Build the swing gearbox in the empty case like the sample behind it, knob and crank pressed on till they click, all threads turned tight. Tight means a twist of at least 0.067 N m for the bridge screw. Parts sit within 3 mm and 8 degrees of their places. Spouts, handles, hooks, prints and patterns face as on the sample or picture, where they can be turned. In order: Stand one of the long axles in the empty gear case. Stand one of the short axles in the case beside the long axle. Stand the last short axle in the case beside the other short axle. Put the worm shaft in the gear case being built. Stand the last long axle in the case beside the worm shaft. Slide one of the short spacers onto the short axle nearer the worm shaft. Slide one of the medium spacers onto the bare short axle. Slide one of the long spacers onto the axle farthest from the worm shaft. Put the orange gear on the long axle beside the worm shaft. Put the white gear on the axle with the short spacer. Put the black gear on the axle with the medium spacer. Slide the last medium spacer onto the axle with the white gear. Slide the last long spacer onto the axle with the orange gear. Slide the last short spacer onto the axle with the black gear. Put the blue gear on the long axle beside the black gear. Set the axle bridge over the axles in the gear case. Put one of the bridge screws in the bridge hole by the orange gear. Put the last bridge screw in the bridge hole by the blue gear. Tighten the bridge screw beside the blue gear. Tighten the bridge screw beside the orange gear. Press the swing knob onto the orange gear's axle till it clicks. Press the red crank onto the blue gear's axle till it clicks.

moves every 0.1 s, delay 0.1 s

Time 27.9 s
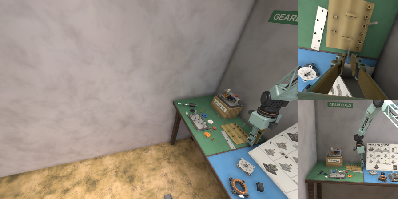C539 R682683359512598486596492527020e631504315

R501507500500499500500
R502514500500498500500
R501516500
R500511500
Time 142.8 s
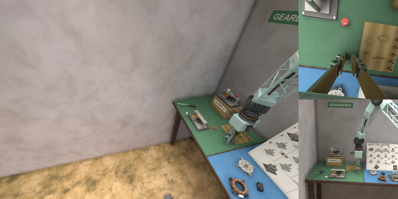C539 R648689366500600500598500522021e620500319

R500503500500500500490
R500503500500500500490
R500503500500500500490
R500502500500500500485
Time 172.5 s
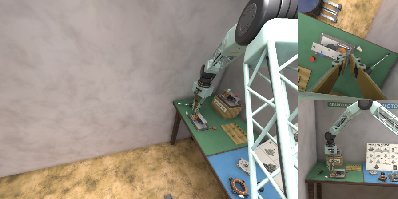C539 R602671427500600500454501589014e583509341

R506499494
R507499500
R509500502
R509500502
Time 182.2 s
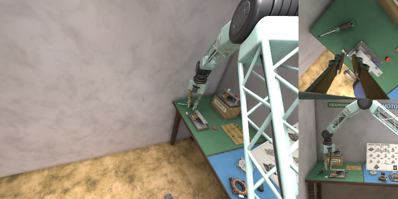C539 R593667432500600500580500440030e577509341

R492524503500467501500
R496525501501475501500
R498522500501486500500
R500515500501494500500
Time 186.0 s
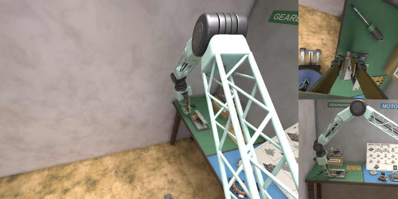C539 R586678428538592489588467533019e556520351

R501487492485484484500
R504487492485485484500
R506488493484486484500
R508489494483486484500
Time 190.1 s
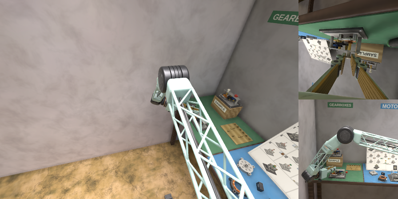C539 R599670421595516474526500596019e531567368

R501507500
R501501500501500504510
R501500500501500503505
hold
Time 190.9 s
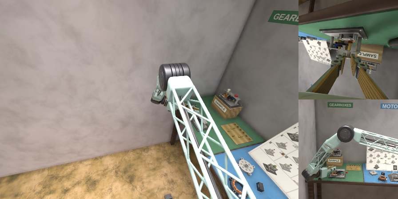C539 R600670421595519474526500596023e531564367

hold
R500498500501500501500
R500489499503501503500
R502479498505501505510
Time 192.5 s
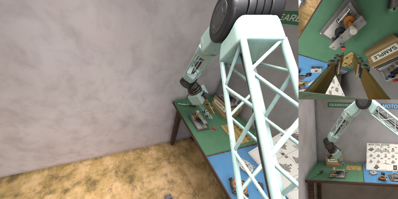C539 R621663404558580484558473577035e564507342

R519512485510510518500
R518514486510510518500
R517515486509510517500
R516516486508510517500
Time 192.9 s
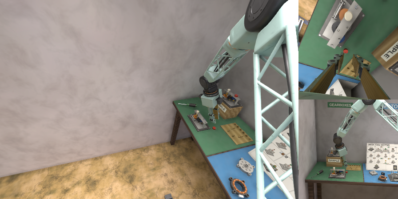C539 R629669397535593490574478564035e581499333

R515519488507510518500
R512521490506511518500
R508521493506510517500
R505520496505508514500
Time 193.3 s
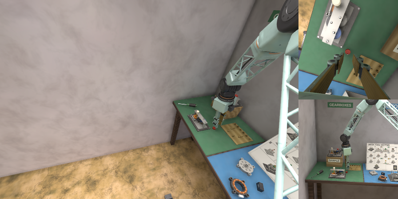C539 R635677392511599497587492549035e598499328

R502512498503504509500
hold
hold
hold
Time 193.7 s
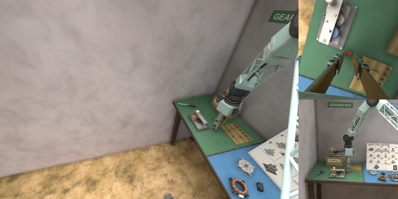C539 R636681392500600500590500544035e607502327

hold
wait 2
R499501500
hold
hold
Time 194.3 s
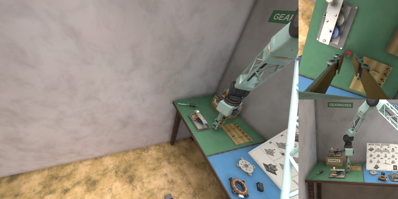C539 R636681392500600500590500544035e607502327

hold
R500509500
R501517499
R501518500
R500511500
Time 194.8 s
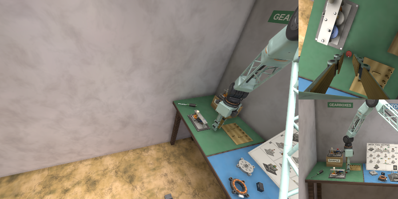C539 R636685392500600500590500544035e608505329

R499505500
hold
hold
R500500500500501500477
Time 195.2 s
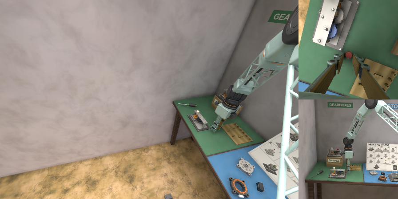C539 R636688392500600500590500544035e609507330

hold
hold
hold
hold
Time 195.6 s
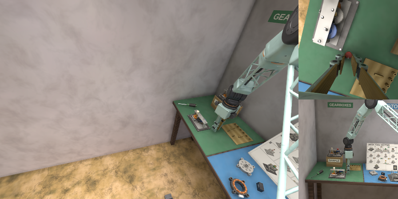C539 R636688392500600500590500543024e609507330

hold
R498488501500501500500
R494475502500503500500
R487465505500506500500
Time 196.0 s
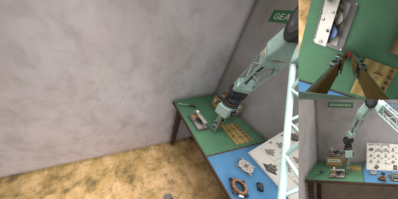C539 R635685392500600500591500542024e608505329

R481463508499507500500
R475463510499507500500
R471466512499508500500
R467474513499508501500
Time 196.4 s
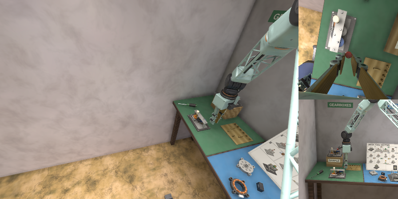C539 R626669396501600501595499532024e600495324

R465484514499507501500
R474501511500505501500
R486514506500503501500
R496517502
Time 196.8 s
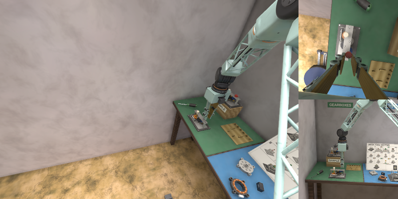C539 R614665401501600499597499523024e590492325

R499512500501501501500
R501506500
hold
hold
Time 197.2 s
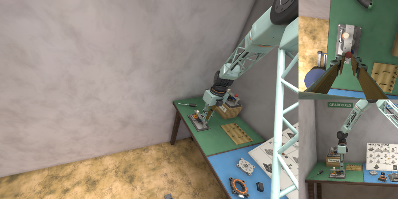C539 R613669401500600500598500521024e590495327

R500503500
R500507500
R500508500
R500509499
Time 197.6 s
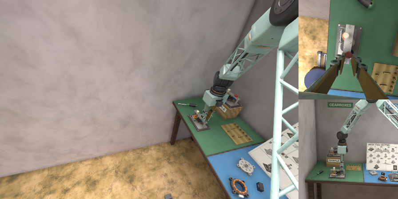C539 R613670401500600500598500521024e591496328

R500511499
R500513499
R500513500
hold
hold
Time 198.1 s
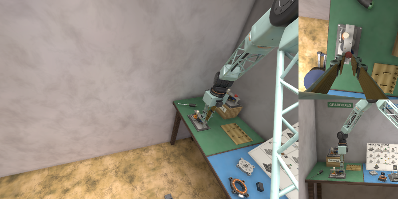C539 R613670401500600501598500521024e591496328

R500507499
R500502499499500500510
R500501500499500500506
R500501500
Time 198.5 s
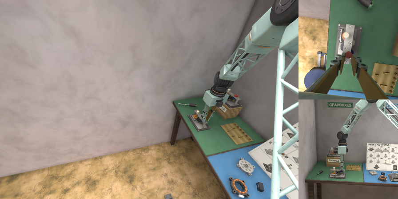C539 R613670401500600500598500521024e591496327

hold
hold
hold
R500497500500500500540
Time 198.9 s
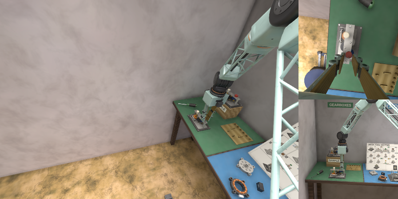C539 R613670401500600500598500521030e591496328

R500487500500500500540
R499475499500500500540
R494464497500500500540
R489459495500500500540
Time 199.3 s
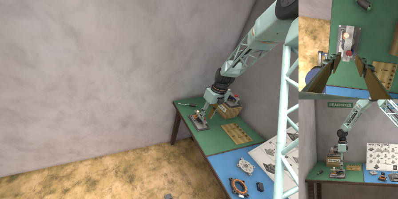C539 R612663400500600500598500521063e590493325

R483458490499500500540
R479461488
R476463486
R477464487
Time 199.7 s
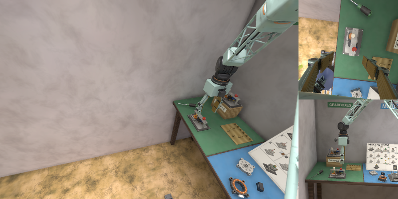C539 R605645396501600501598499521110e583481314

R481470489
R486479493
R493491496
R498498499
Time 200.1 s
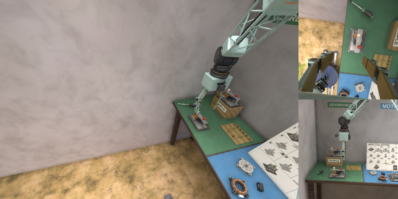C539 R597633392501600501598499521110e577472304

hold
hold
hold
hold
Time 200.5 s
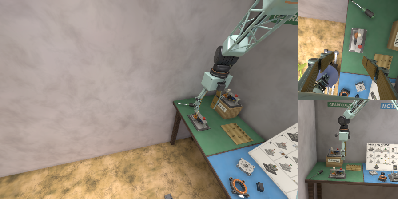C539 R597633392500600500598500521110e577472304

hold
hold
hold
hold
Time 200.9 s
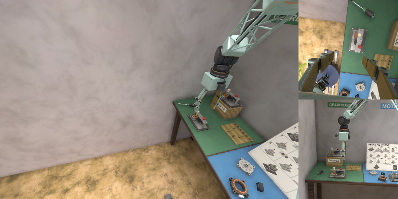C539 R597633392500600500598500521110e577472304

hold
hold
hold
hold
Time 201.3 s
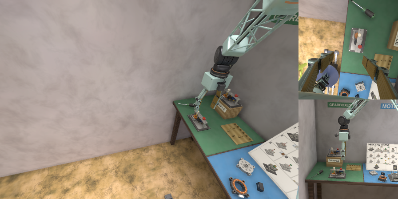C539 R597633392500600500598500521110e577472304

done
